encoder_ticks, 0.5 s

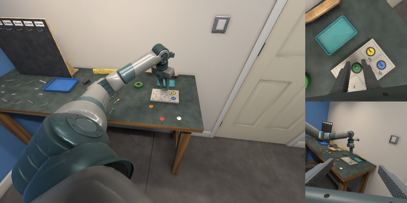R joints 33 27 -11 108 -74 71 -49, 591 -87 256, 11 99 -7, 99 -10 10, 128. L joints 40 56 -22 92 -123 97 25, 638 552 63, 25 5 -97, 21 -98 0, 31. Torso joints 682. Camera 110 64 593, 48 56 -68, 75 -66 0
2420,2358,1928,3273,1209,2860,1489,128,2502,2690,1793,3093,646,3157,2331,31,682

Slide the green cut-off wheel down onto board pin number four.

2420,2358,1928,3272,1209,2860,1488,128,2365,2767,1864,3208,697,3126,2381,26,683
